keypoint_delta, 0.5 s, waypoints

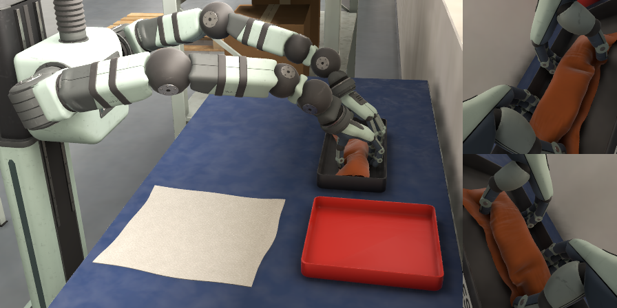R 248 588 1162, 4 100 6, 98 -5 21, 55, tips 12 5 105, 18 73 105, 3 73 105, -10 73 102. L 274 588 1259, 1 100 -7, -81 5 59, 55, tips 11 -5 104, 17 -73 105, 3 -73 106, -11 -73 102. Base. Camera 606, -2 43 90, 100 4 0

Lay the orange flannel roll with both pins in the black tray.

R498475500511499503490501499t500505500i500496500m500496500r500495500 L496475499504499499496500503t501499500i500500500m500500500r500500500 B500500500
